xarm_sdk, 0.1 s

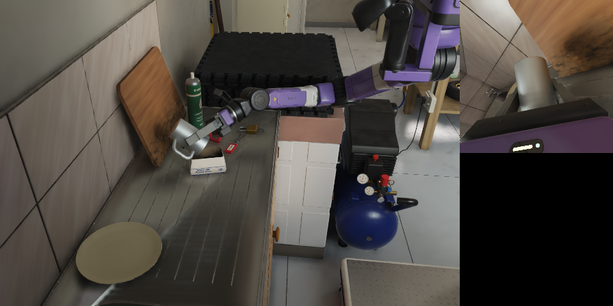R 944 48 908, 71 65 -28, 42 -71 -57, 70. Camera 651 1093 1550, 13 -83 -54, -99 -14 -2
arm.set_servo_cartesian([943.8, 47.9, 908.2, -116.3, -50.9, -26.7])
arm.set_gripper_position(539)

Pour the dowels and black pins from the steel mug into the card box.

arm.set_servo_cartesian([946.5, 59.6, 924.8, -115.1, -47.9, -28.6])
arm.set_gripper_position(464)
